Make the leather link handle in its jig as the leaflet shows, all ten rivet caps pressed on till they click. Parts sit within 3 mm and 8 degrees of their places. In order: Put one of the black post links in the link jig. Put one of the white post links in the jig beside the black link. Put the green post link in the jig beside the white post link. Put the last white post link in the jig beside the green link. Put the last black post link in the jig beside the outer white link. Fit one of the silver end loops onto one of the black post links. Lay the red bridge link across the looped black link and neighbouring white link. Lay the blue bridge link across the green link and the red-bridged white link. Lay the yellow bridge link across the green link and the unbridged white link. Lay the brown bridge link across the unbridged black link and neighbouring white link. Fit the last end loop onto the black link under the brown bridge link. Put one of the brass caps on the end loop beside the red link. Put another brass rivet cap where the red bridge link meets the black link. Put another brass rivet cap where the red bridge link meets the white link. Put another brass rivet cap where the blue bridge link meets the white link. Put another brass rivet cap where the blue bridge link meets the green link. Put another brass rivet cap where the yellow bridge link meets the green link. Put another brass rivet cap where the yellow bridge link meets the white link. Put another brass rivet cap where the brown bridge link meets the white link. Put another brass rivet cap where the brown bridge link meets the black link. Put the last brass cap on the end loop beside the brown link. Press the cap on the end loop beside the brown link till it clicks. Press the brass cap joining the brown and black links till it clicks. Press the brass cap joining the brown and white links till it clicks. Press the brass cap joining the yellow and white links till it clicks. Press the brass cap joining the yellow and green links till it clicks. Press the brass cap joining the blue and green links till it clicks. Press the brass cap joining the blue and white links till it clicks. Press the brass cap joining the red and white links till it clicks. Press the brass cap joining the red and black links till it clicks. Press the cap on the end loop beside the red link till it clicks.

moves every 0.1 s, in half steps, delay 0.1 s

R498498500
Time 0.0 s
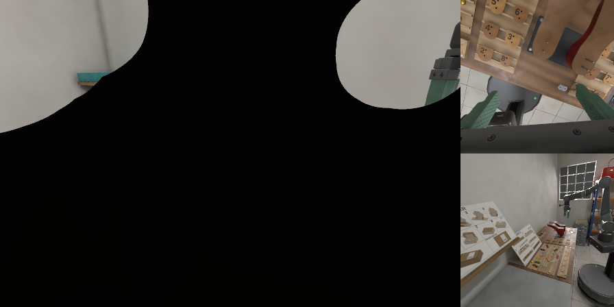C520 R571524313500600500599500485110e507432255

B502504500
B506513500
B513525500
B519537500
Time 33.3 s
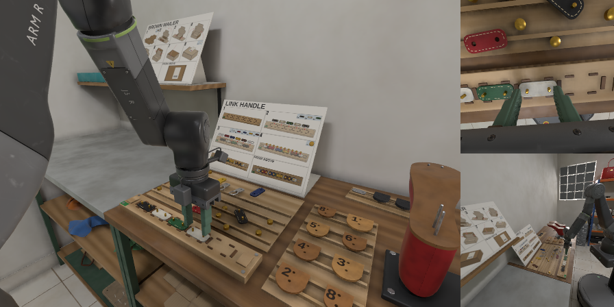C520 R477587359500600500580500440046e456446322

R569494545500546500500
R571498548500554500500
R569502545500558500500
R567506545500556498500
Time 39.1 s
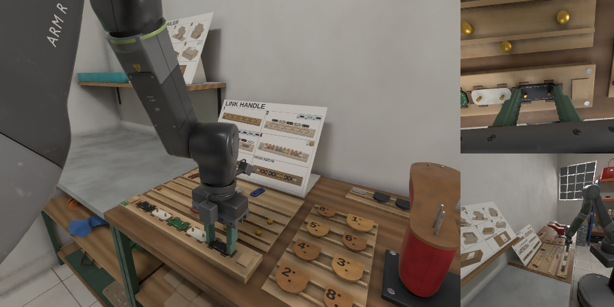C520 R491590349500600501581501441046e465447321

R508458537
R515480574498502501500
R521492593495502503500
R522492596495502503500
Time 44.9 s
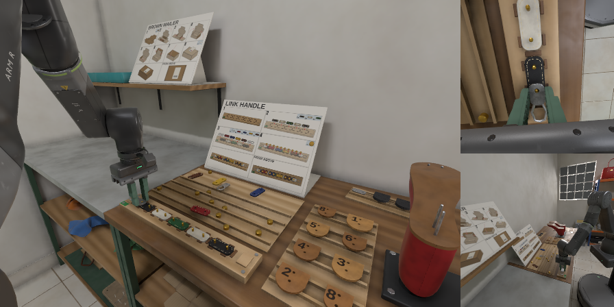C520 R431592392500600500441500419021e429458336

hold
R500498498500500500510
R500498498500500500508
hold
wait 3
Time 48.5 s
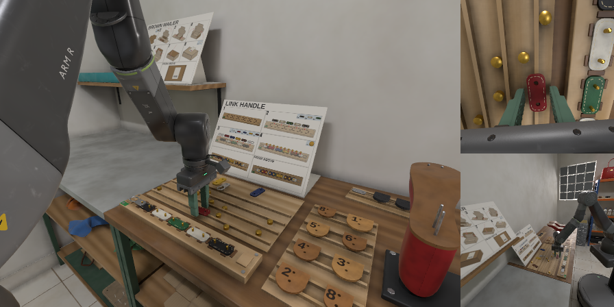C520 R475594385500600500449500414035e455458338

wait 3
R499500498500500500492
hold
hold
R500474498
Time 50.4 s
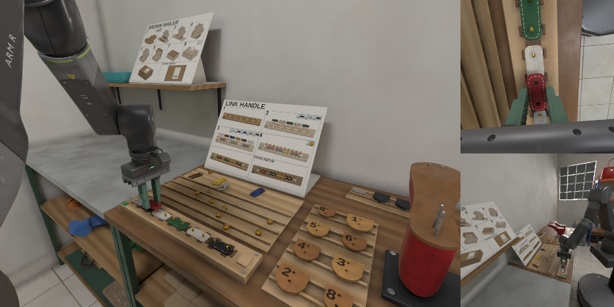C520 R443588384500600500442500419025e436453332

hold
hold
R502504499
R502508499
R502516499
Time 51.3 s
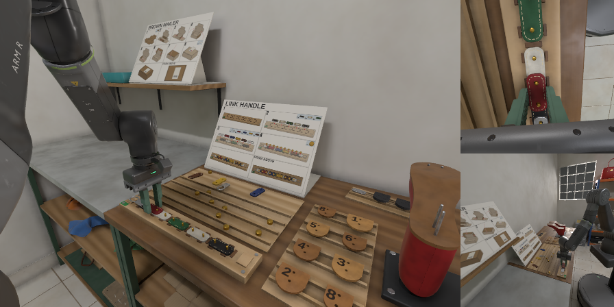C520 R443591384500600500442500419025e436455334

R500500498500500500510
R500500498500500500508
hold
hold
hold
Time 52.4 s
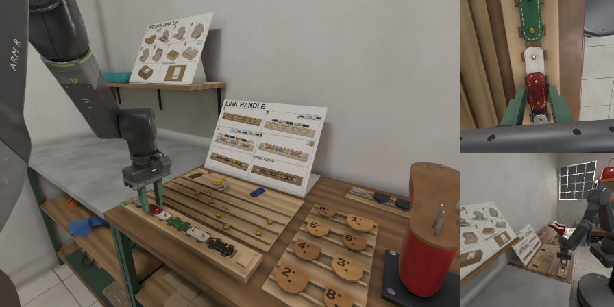C520 R443588384500600500442500419033e436454333

R576478525500472500500
R593490533500460500500
R595490533500452500500
R595492531500448500500
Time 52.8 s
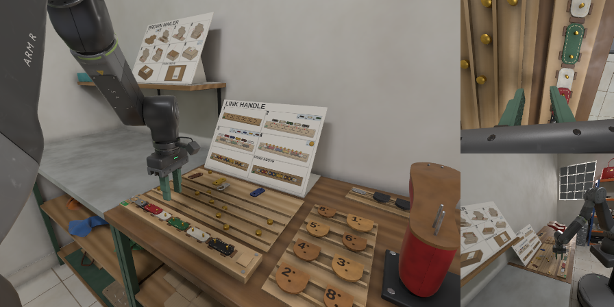C520 R459584390500600500462500408036e444453332

R596494529500446498500
R595496531500446498500
R595496531500448500500
R597500532500448500500
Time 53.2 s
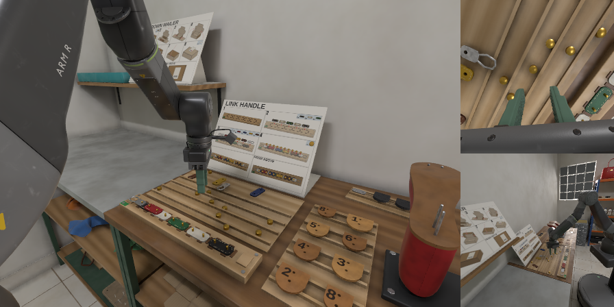C520 R479583397500600500500500400036e455457337

R595502531502446499500
R593502533502446499500
R593504531500446500500
R593512531500446500500
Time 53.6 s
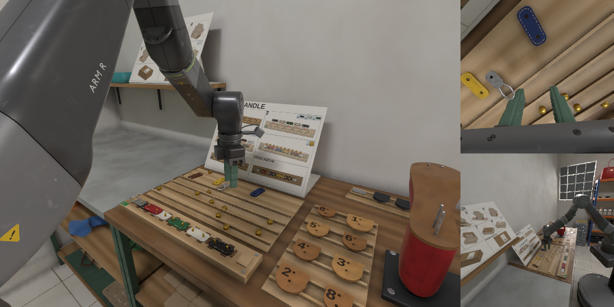C520 R499583405500600500539500408036e466463341

R588518529500448500500
R572524524500456498500
R554528517500466498500
R527518508500482498500
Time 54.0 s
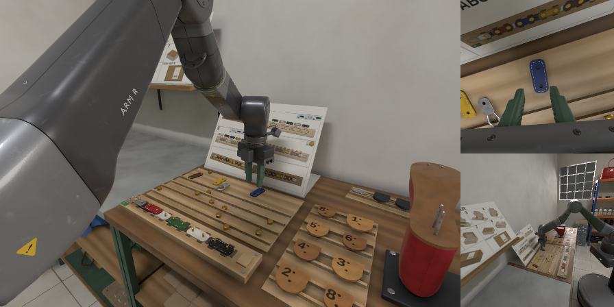C520 R518589412500600500570500429036e478475348

R508506502
hold
R496498499500500500500
hold
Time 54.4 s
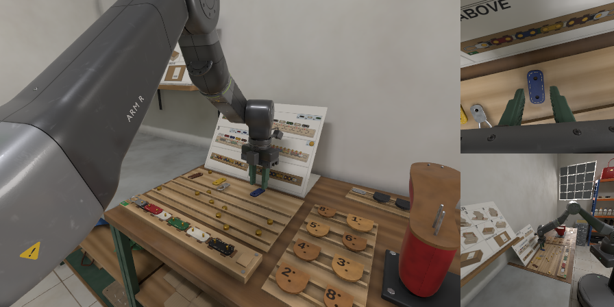C520 R519590412500600500572500430036e479476349

hold
R499498498
hold
hold
R499498498
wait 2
R496512499
R496526499
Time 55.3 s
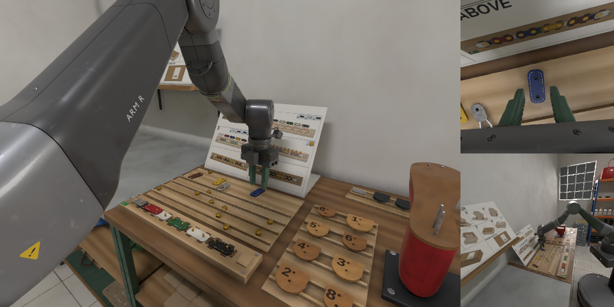C520 R519590412500600500572500430036e479476349

R497530497
R499522498
hold
hold
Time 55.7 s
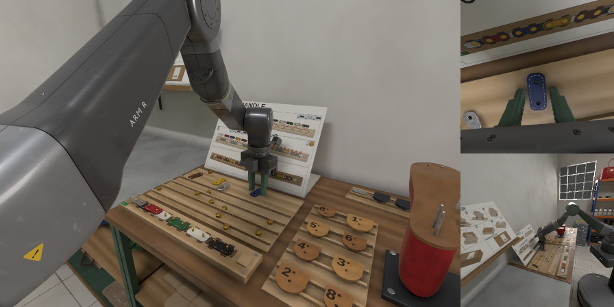C520 R519595412500600500572500430036e479479350

hold
R498498500500500500481
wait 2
R500498498
hold
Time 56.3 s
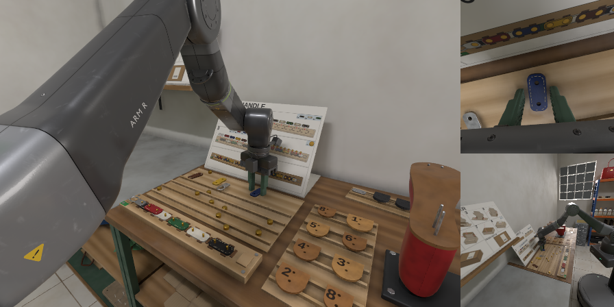C520 R519595412500600500572500430026e479479351

hold
hold
hold
R499474498
R493450494502502500500
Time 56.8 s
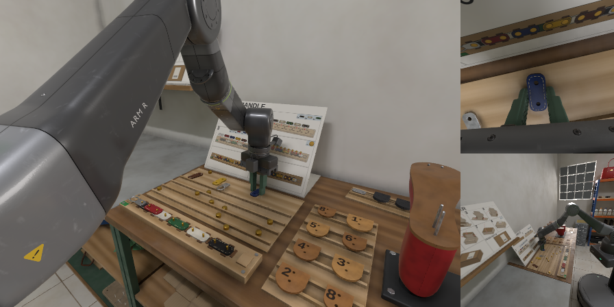C520 R519595412500600499572500430025e479479351

R466440479502516500500
R433450461500534500500
R413468450498548500500
R410484445500556500500
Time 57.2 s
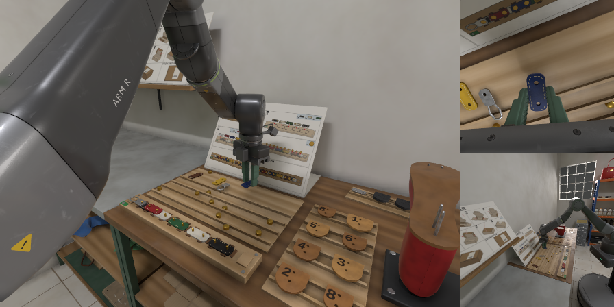C520 R510584406500600500559500419025e474469345

R408492445500560500500
R408494445500562502500
R408496445500562502500
R408498445500562502500
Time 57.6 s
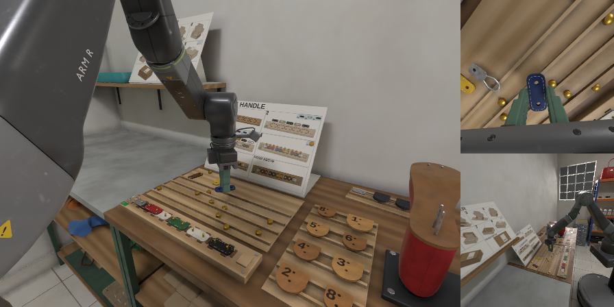C520 R488583393500600500513500401025e461456335

R408502445500562500500
R408504445500562500500
R408506445500562502500
R412508446500560502500
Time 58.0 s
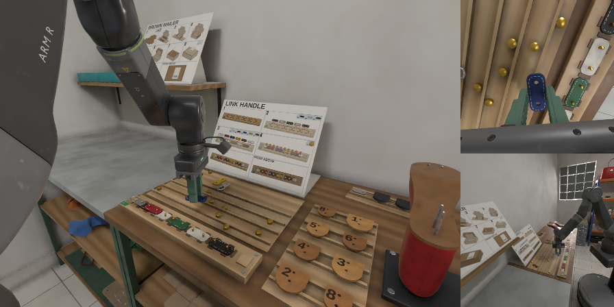C520 R471583383500600501473501404025e453452331

R429516454500550502500
R446522467500540502500
R471518483500524502500
R491506494500508500500
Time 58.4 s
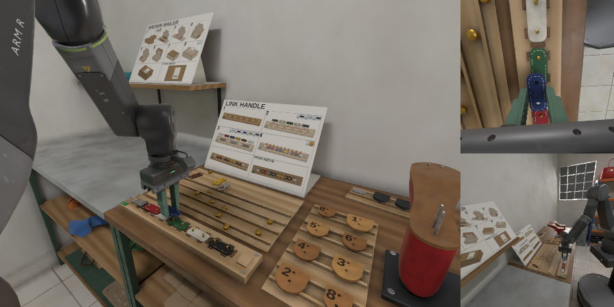C520 R457588374499600500441500419025e444450328

hold
hold
R500498498
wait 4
R502500499
hold
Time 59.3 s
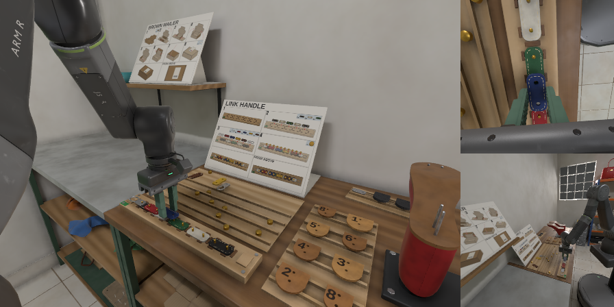C520 R457588374500600500441500419025e444450328

hold
hold
R499502498
R498508500
R500516500
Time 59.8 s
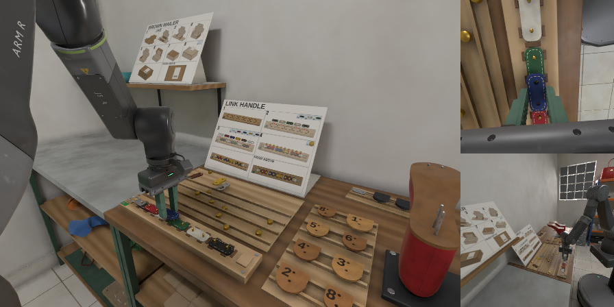C520 R457588374500600500441500419025e444450328

R500518498
R500514498
hold
hold
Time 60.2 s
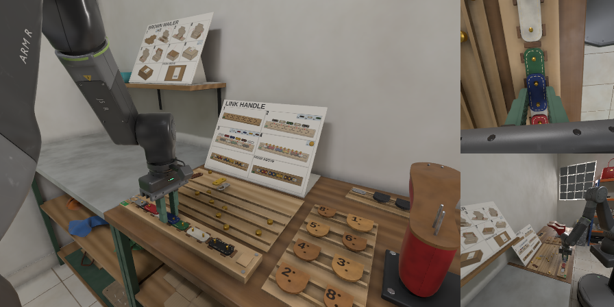C520 R457591374500600500441500419025e443452331

hold
R500500498500500500510
R500500498500500500508
hold
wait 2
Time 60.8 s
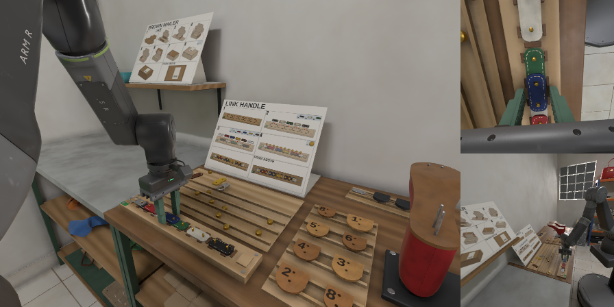C520 R457592374500600500441500419033e443452331

hold
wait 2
R500474498
R503452505500496500497
R522456538502480500500
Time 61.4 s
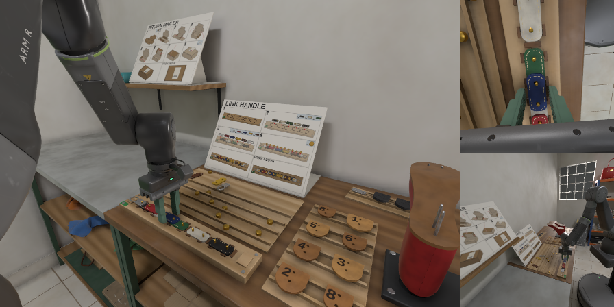C520 R457588374500600500442500419033e444449328

R541478576500458500500
R553490595498440500500
R553492597500428500500
R553494595502422500500
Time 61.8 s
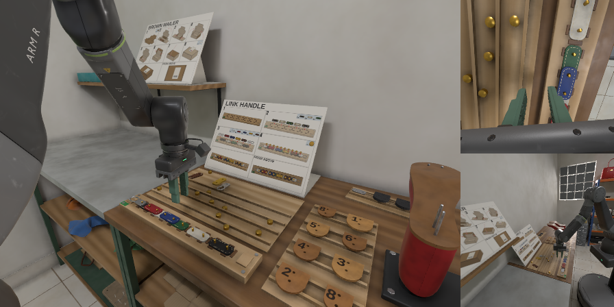C520 R465583391500600500472500404030e449455335

R553498595502422500500
R553500595500422498500
R553502595500422498500
R551508595502420500500
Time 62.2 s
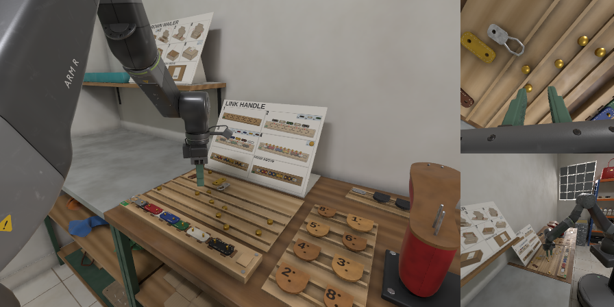C520 R476583412500600500529500404030e455466346

R548516590502422500500
R540526573502434499500
R530530555500450498500
R516520528500472500500
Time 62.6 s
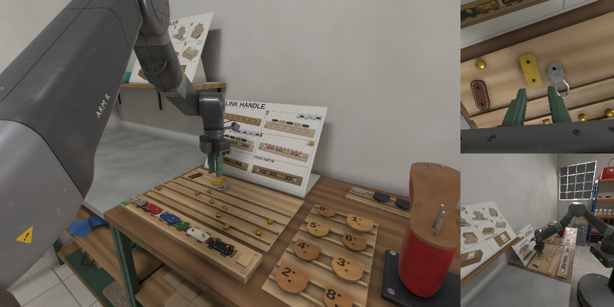C520 R485587428500600500570500428030e459478354

R504506509502490500500
hold
hold
hold
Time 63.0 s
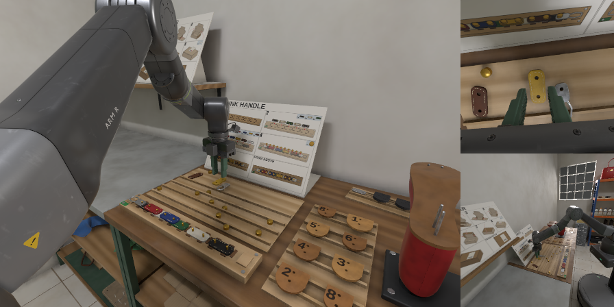C520 R487589432500600500578500438030e460483357

R499514498
R499526498
R499528498
R499522498
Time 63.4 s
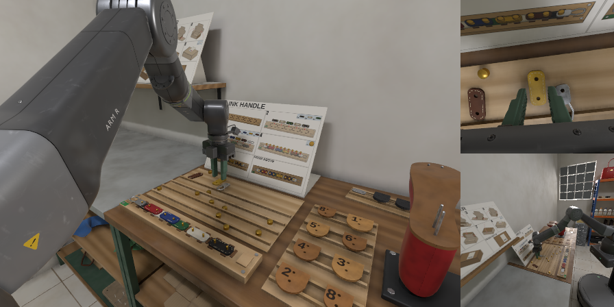C520 R487592432500600500578500438030e461484358

hold
R500502498
hold
hold
